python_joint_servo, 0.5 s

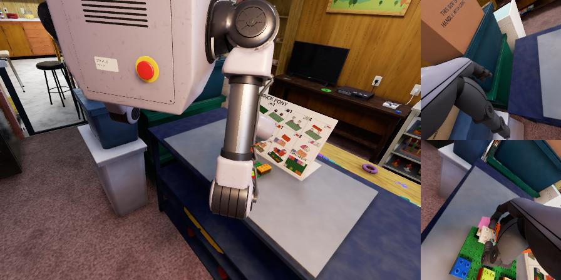R joints -29 3 133 26 -75 -41, 280 -207 112, 0 0 -100, 74 67 0, 15, tips 15 25 109, 23 65 110, 5 43 71, -11 40 63, -27 38 57. L joints 20 2 131 2 -114 1, 470 275 352, 0 0 -100, -100 0 0, 96, tips 15 12 123, 26 -105 124, 5 -106 125, -16 -106 122, -40 -102 103. Torso joints 700. Base. Camera -438 -264 642, 82 20 -53, 27 -96 5
right.servo_j([-0.511, 0.054, 2.321, 0.462, -1.310, -0.708])
right.gripper.move(0.015)
right.move_thumb(0.015, 0.025, 0.109)
right.move_index(0.023, 0.065, 0.110)
right.move_middle(0.005, 0.043, 0.071)
right.move_ring(-0.011, 0.040, 0.063)
right.move_little(-0.027, 0.038, 0.057)
left.servo_j([0.358, 0.028, 2.280, 0.031, -1.992, 0.021])
left.gripper.move(0.096)
left.move_thumb(0.015, 0.012, 0.123)
left.move_index(0.026, -0.105, 0.124)
left.move_middle(0.005, -0.106, 0.125)
left.move_ring(-0.016, -0.106, 0.122)
left.move_little(-0.040, -0.102, 0.103)
torso.move(0.700)
base.move(0.000, 0.000, 0.000)

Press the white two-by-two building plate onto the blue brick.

right.servo_j([-0.656, 0.191, 2.192, 0.526, -0.987, -0.654])
right.gripper.move(0.012)
right.move_thumb(0.016, 0.025, 0.108)
right.move_index(0.023, 0.064, 0.109)
left.servo_j([0.357, 0.025, 2.280, 0.027, -1.991, 0.018])
